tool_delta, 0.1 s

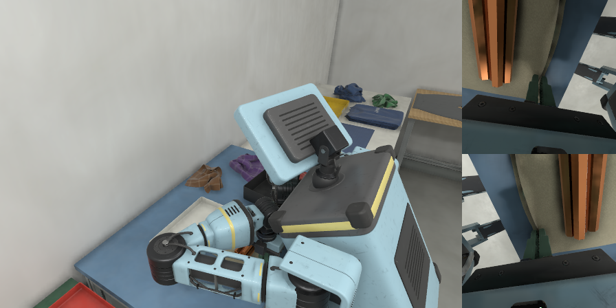R 174 808 804, 0 100 -1, -84 0 55, 4. L 103 808 690, -1 100 0, 84 0 -55, 5. Base. Camera 821, 0 50 86, 100 1 0

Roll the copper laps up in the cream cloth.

R500500501500500500497 L500500502500499500497 B500500500
